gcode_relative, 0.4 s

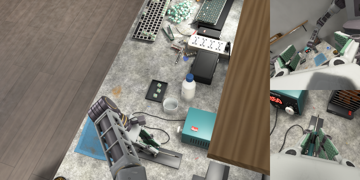R 510 -477 60, 1 -67 -74, -100 -1 -1, 16. L 457 81 397, -22 -97 -7, -95 23 -20, 112. Camera 105 -651 1032, 52 26 -81, 34 -94 -9

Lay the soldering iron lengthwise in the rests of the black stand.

T1 G91 G1 X0.2 Y0.2 Z-0.6 A-0.3 B0.0 C0.0 S44.1
T2 G91 G1 X0.4 Y0.2 Z-0.2
